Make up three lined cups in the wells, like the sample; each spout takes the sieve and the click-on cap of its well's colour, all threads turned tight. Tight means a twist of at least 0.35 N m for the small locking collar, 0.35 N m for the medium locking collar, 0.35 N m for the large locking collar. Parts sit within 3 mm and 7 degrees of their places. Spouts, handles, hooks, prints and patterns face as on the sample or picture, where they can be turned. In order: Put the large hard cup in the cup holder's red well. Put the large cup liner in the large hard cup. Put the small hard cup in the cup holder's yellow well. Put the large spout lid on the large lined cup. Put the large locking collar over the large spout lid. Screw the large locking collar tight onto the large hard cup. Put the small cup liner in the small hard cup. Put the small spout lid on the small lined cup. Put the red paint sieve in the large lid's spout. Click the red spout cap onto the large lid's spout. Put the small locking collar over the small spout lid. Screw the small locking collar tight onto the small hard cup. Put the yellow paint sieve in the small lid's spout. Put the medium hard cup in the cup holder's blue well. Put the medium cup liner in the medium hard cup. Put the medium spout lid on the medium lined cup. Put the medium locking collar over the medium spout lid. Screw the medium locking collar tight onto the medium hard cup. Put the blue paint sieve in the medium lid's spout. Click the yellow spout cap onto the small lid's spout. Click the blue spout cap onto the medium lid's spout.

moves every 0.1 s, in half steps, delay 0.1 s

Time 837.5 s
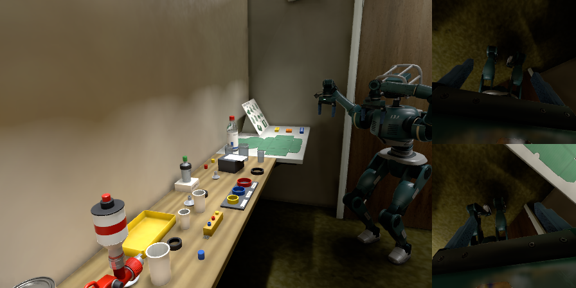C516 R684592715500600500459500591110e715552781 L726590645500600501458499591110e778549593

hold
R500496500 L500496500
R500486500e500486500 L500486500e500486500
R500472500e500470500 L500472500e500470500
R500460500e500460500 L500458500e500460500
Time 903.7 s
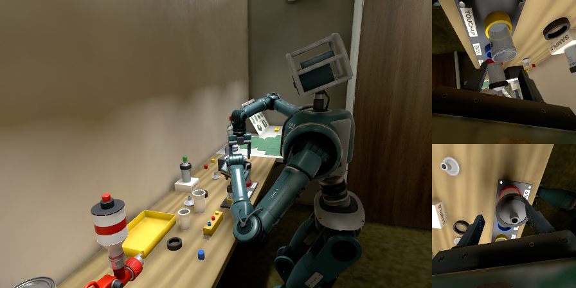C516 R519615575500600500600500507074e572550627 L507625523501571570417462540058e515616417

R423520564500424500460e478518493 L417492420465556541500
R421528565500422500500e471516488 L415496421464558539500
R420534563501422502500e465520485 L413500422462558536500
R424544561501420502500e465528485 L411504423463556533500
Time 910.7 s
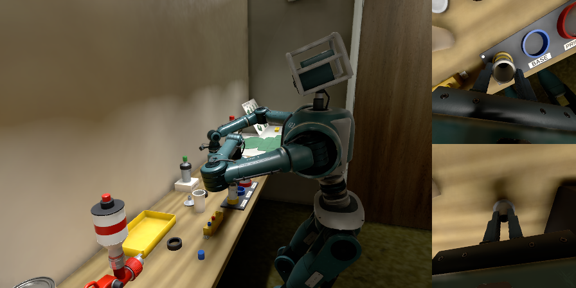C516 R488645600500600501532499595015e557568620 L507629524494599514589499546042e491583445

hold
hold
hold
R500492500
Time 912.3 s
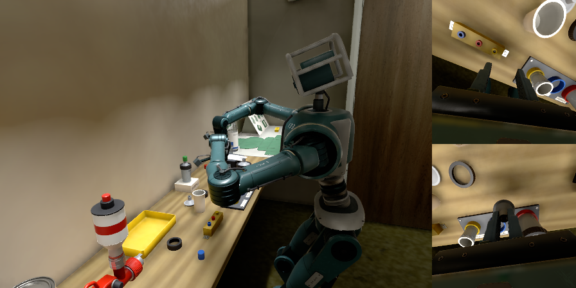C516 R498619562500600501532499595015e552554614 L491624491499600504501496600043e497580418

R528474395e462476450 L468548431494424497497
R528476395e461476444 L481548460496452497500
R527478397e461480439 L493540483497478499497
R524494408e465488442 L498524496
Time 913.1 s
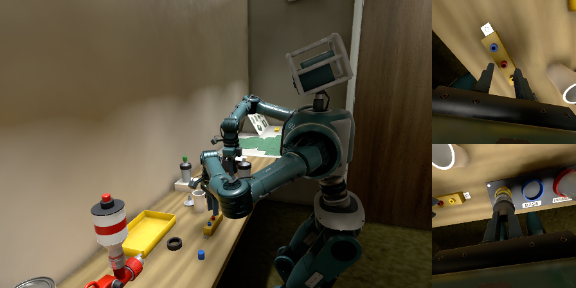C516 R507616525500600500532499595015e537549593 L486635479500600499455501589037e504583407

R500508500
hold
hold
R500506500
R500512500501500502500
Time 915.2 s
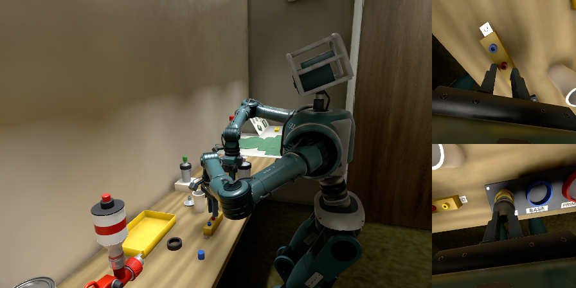C516 R507625524498600500532500595015e535554592 L486638479500600499455501589027e504584407

Re498500496 L500522500
R500502500 L500514500
hold
L500502500500500500484
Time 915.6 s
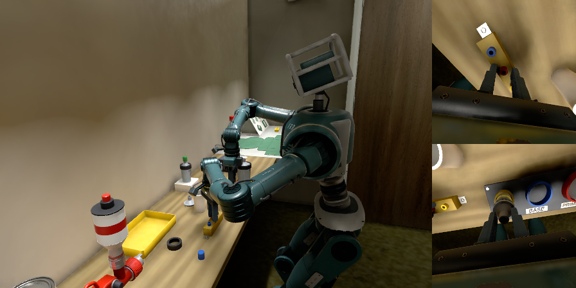C516 R507626524498600501532499595027e535553591 L486642479500600499455501589027e504586407

R500490500
R498478501 L500502500
R498462508
R494454523
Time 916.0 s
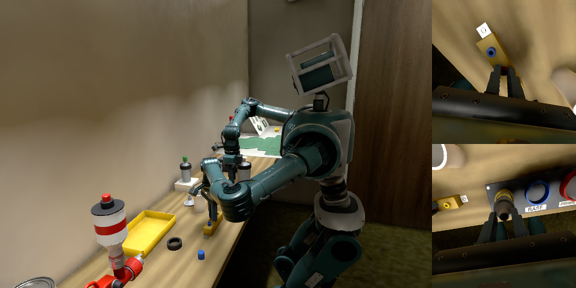C516 R507622525498600501532500595027e536552592 L485642479500600499455501589013e504586407

R484462551500502500500
R476480578501506502509 L500500500
R469496596502506504500 L500494500
R468508601502506504500e539506556 L500482500
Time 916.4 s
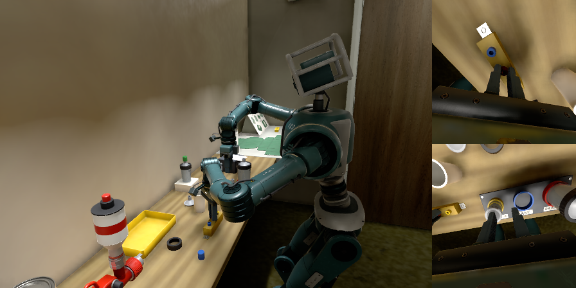C516 R503615538497600501535500594034e541549599 L486642479500600499455501589013e504586407

R469514603501506502500e539510552 L500464500
R469512603501508502500e538510546 L501450502
R469514603504508503500 L505434513500506500500
R469512603504506503500 L512420530500514500500
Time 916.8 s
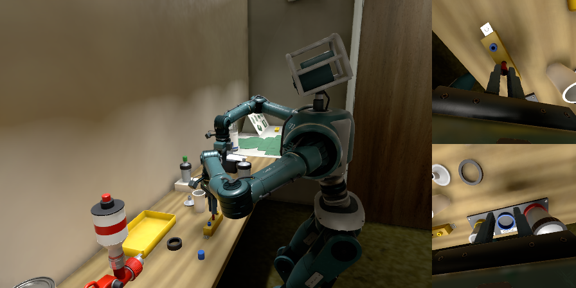C516 R496618560496600502540500592036e549551611 L486633479500600499455500589013e504583407

R469514603502506504500 L523422551500520500500e467472549
R469514603502506504500 L530432570499522498500e460472569
R469512603502506504500 L537446582499522498500e459474581
R469512603502508504500 L538456589500522500500e463460588
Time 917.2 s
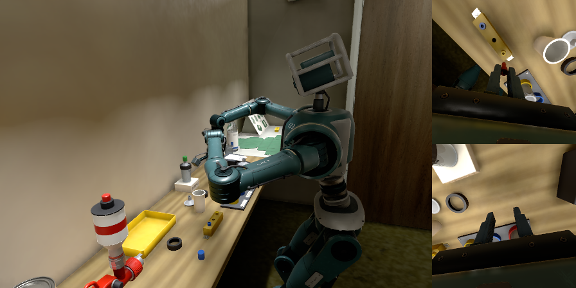C516 R490621583494600504544499590036e556555618 L491617492500600499469501595013e497578417

R469512603502508504500 L540462592500522500500e469456591
R469514603502506504500e506506506 L541466594500522500500e477450594
R468512601502506504500e502512504 L541472594500522500500e485456596
R468512601502506504500e496520500 L541474594500522500500e493472601
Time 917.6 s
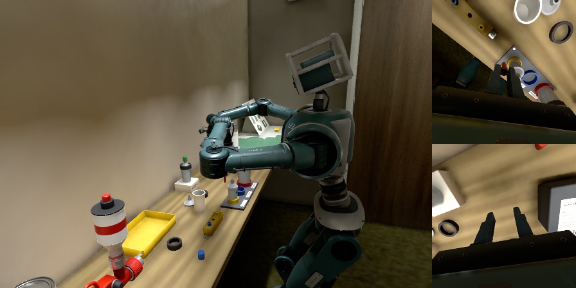C516 R483624606492600505548499588036e559557621 L500609512500600499485501599013e490568437

R468514601502506504500 L542472596502524499500e500478602
R469520600502506504500 L542474596502524499500
R469530596502506504500 L541474594502522499500
R470540588502506504500 L542474596500522500500e524466596
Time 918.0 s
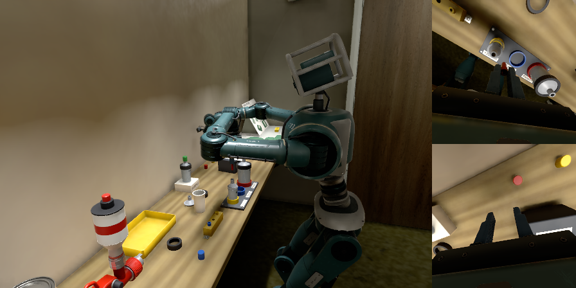C516 R477627628490599507552499585036e557562620 L509603533500600499503501600013e490562459

R478552566504506503500 L541474594500522500500e533454591
R486556542 L541474594502522499500e539464590
R492544518501502502500 L541478594502522499500
R496530505 L540484592503522501500
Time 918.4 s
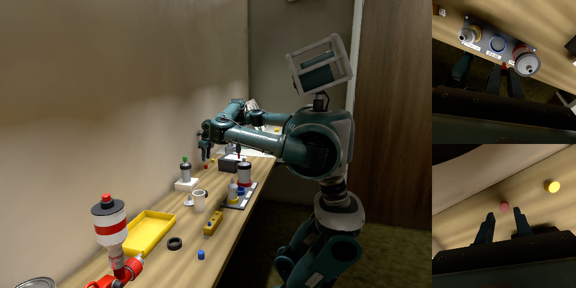C516 R473638641490599508555499583036e550570614 L518598554501600499520501598013e497555480

R498516501 L533502575501518502500
L524522553501512502500
L511530528
L504524512502502499500
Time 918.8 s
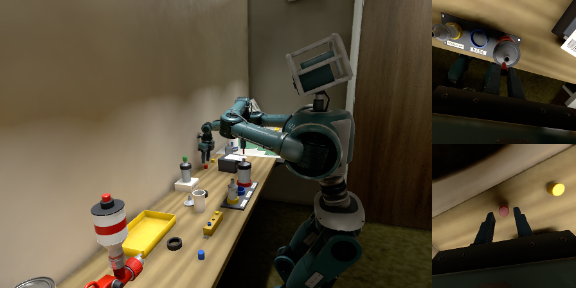C516 R473641641489599508555499583036e549573613 L524599568500600499531501595013e507554496

L501514502
hold
hold
hold
R500510500 L498504501
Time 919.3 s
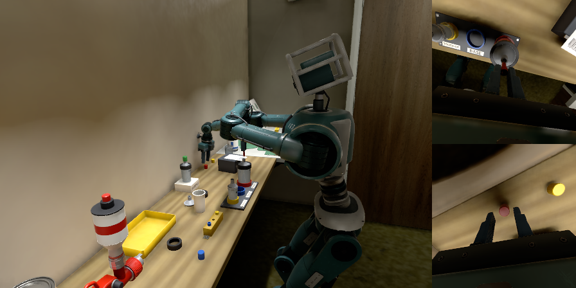C516 R473641641489599508555499583036e549573613 L524602569500600500531500595013e507556497

R500522500 L496512502
R501534497 L496524502
R501538497 L498532501
R500532500 L500534500501500502500
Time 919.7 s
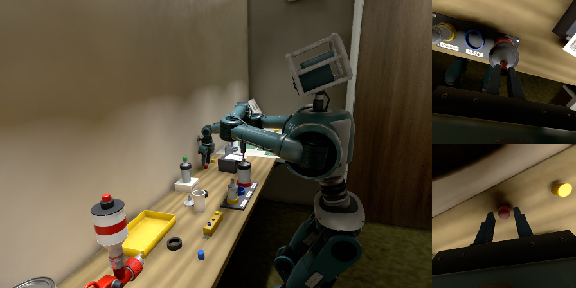C516 R473646641489599508555499583036e548575612 L524605569501600500531500595013e507557497

R500522500 L500530500
R500512500 L500520500
R500506500501500502474 L499514498
L500508500
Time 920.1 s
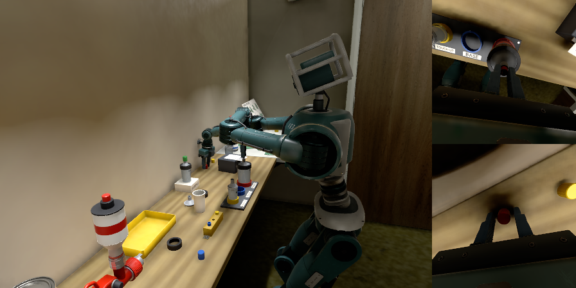C516 R473650641489599508555499583036e548578611 L524611569500600500531500595013e506560497

L500504500500500500511
hold
hold
hold
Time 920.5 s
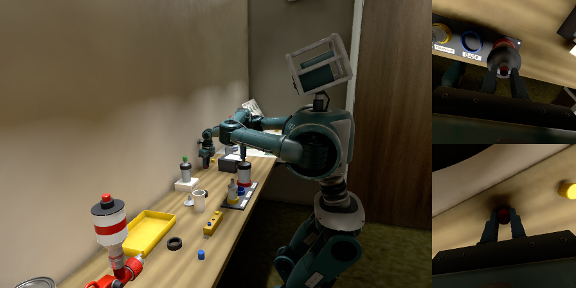C516 R473651641488599509555499583021e548578612 L524612569500600500531500595024e506561497

R500498500 L500498500
R500492500 L500488500
R500482500 L499476498500498500500
R501464497 L490466485
R505446493501500502500e518460525 L477462465500496500500
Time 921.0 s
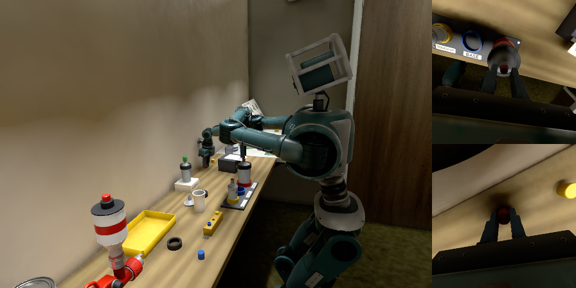C516 R473649641489599509555499583021e549577612 L524609569500600500531500595024e506560497

R516430480502500504500e540442542 L463474438500492500500
R529424464503500505500 L451494420500490500540
R540426447503500505500 L445510409499490498540
R547432434503500505500 L441518407499488498540
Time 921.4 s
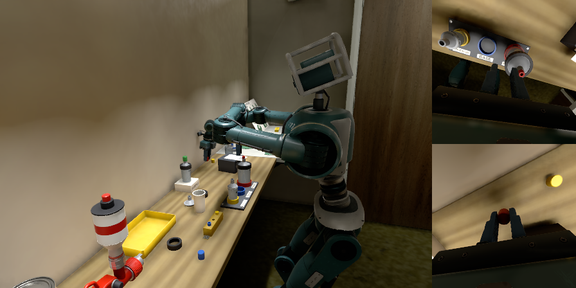C516 R476635637486598510556499583021e557566620 L516604557500600500526500597026e499557485

R553440429504500507500 L441520407500488500500
R559450423506500506500 L441518407498488501500
R561456418505500504500e548470518 L443518406497488499500
R561460418503500505500e541474512 L443518406499488498500
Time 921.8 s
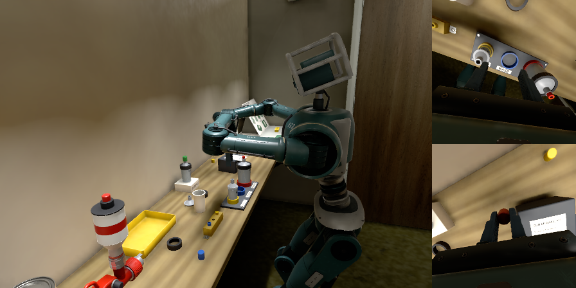C516 R487621621480597514556499583021e571558628 L503608536500600500517500599062e491560463

R561464418503498505500e534480509 L441518407500488500500
R561464418503498505500e529484507 L442518408498490501500
R561464418503500505500e520482503 L442518408498490501500
R561464418503500505500e510478497 L441520407500488500500
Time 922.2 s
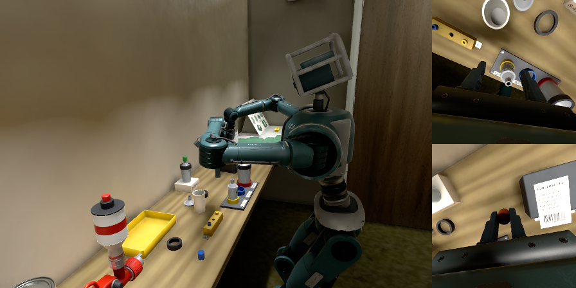C516 R500613604475595517555500583021e579553630 L491612516500600500509500600066e490563441

R560462416506500506500e502474495 L443520406500488500500
R560464416506500506500e493472490 L441518407500488500500
R561468418503500505500e486470487 L441518407498488501500
R558474422503500505500e479468482 L441518407497488499500
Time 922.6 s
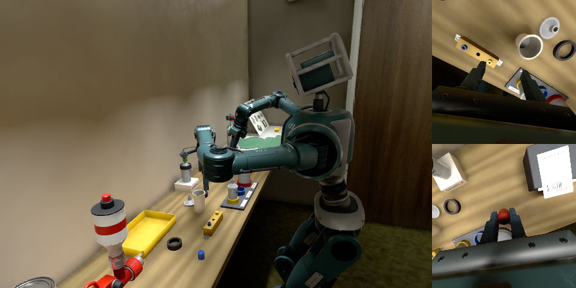C516 R513605585470593520555500583021e581548629 L478616495500600501500499600066e494566422

R548494433 L442518408500488500500
R536516449503500501500 L442522408500488500500
R519526472 L442526408498488501500
R506524490 L443532410498488501500
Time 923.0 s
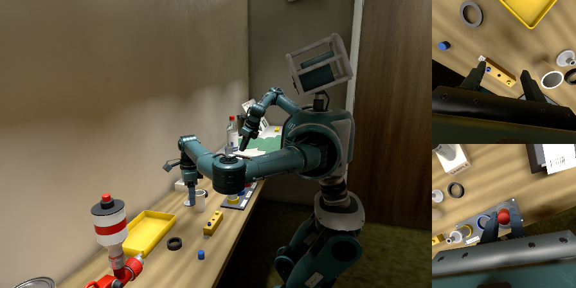C516 R524603571467592522556500583021e575543626 L466621475501600500491500600066e501568409

R501516497 L448544415500488500500
L452556423500490500500
R500500500 L465564442500492500500
L478564464498494501500
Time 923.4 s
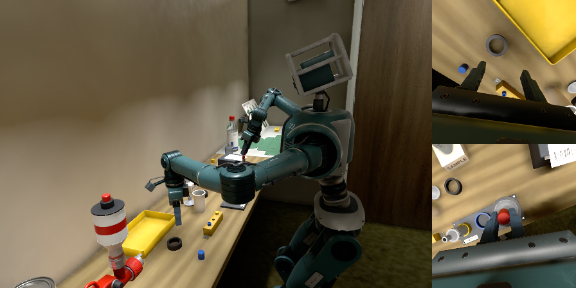C516 R525606570468592522556500583021e573544625 L454630456501600500482500598066e505572402

L489548483
L496530497
L500516500
hold
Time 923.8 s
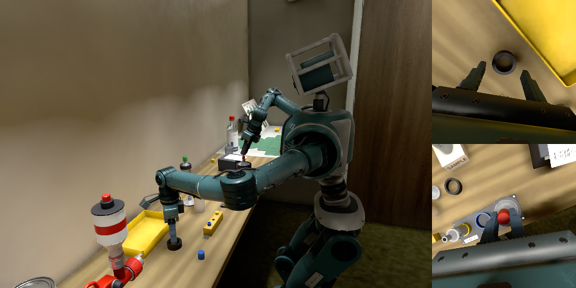C516 R525606570468592522556500583021e573544625 L451641451501600499480501598066e506575402

hold
hold
R500508500
R501516502499500498500
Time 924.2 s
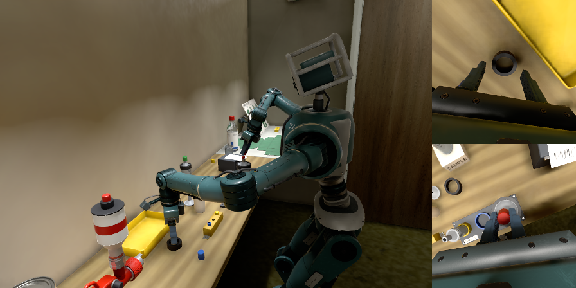C516 R525606570468592522556500583021e573544625 L451642451501600499480501598066e506576402

R501520502
R500518500497500499500
R501514497
R504510498
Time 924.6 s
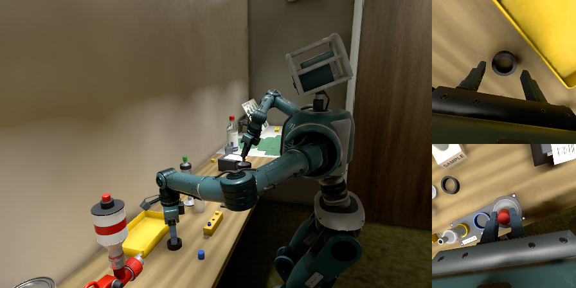C516 R525610570468593521556500583021e573546626 L451642451501600499480501598066e506576402

R500506500
R496504502
R495502503
R495502503499500498500
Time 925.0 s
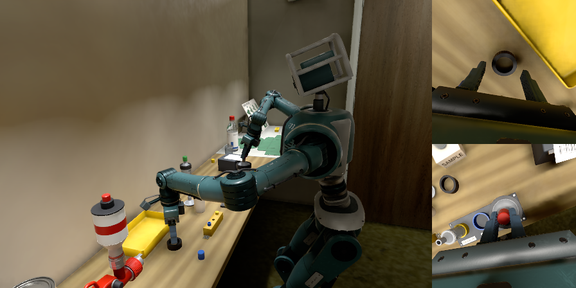C516 R525612570468593521556500583021e572547626 L451642451500600499480501598066e506576402

R498506501492500486500
R500508500485500476500
R500506500488500482500
hold
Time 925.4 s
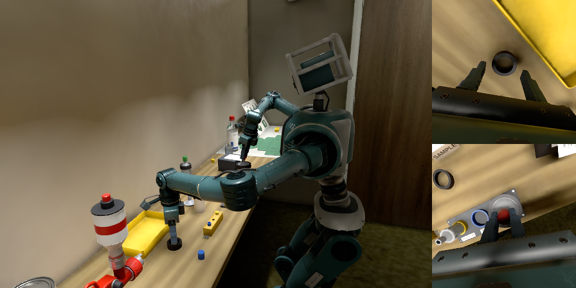C516 R524613570479597514556500583021e573548626 L451642451501600499480501598066e506576402

hold
hold
R502502499492500489500
R502504499484500479500
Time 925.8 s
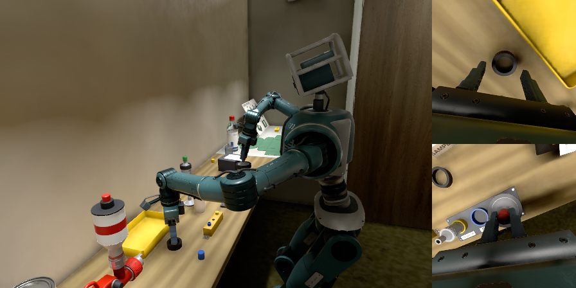C516 R524613570481597513555500583021e573549627 L451642451500600499480501598066e506576402

R500508500490500485500e501502502
R500512500497500495500
R500520500 L500500500
R501528502
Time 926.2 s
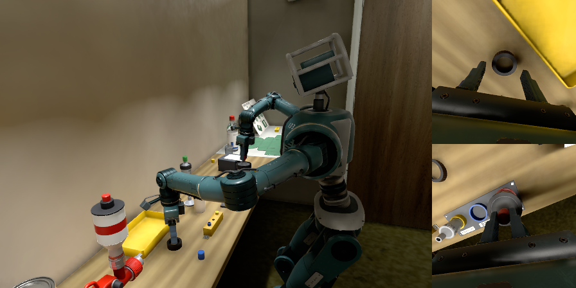C516 R524614570490599507556500583021e573550627 L452641451500600499480501598066e506576402

R501536502
R501542502
R501544502
hold
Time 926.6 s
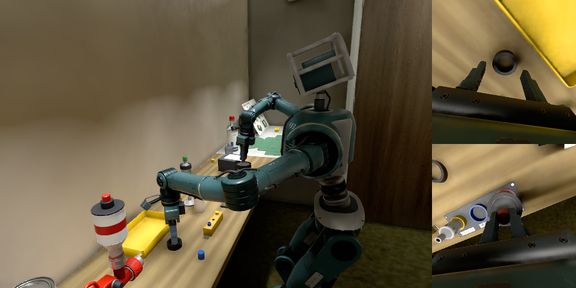C516 R524614570489599508555500583021e573550627 L452641451500600499480501598066e506575402

hold
R501526502499500498500
R500508500500500500500
R498498501
R500490500
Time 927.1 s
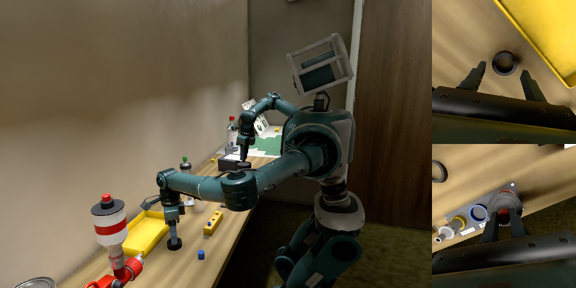C516 R524614570488599508555500583021e573550627 L452642451500600499480501598066e506576402

R500488500
hold
hold
hold
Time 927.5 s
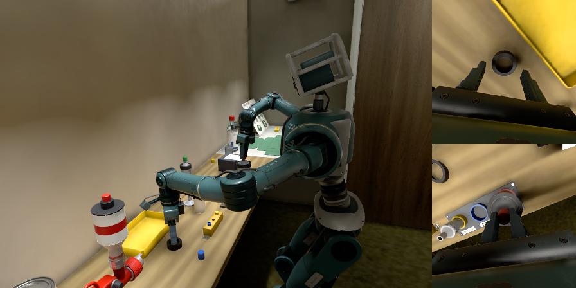C516 R524613570489599507555500583021e573549627 L451641451500600499480501598066e506576402

R502504499 L500512500
R504508498 L500522500
R502510499 L498530501
R502508499500500500512 L500532500
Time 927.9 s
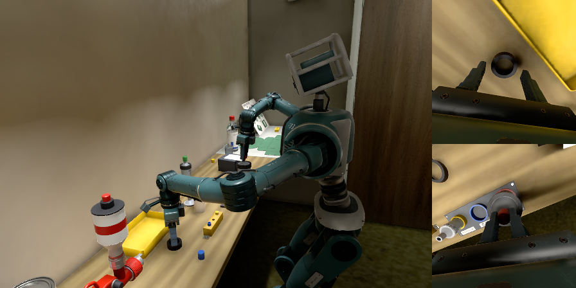C516 R525614570488599508555500583021e573550627 L451644451500600499480501598066e506576402

L500526500
R500502500 L500516500501498502500
L500508500
R500500500 L500504500500500500482
